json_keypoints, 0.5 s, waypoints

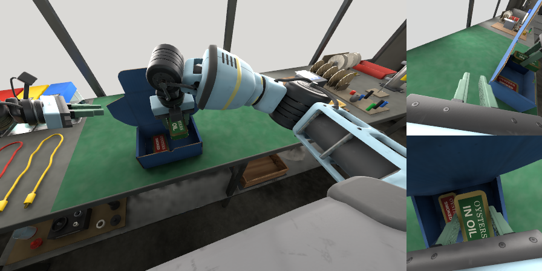R 566 -39 899, 26 0 -97, 0 -100 0, 57. L 670 203 935, 38 -82 -43, -91 -42 -1, 20. Base. Camera 215 -24 1221, 63 -20 -75, -30 -95 0
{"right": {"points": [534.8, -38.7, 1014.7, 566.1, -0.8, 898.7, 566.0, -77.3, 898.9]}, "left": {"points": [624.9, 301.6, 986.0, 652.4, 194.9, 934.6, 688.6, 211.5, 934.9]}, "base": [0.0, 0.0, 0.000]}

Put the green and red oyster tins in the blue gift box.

{"right": {"points": [542.0, -37.4, 942.8, 573.2, -4.7, 826.8, 573.1, -70.7, 827.0]}, "left": {"points": [625.0, 301.5, 986.0, 652.5, 194.8, 934.6, 688.7, 211.4, 934.8]}, "base": [0.1, -0.2, 0.000]}
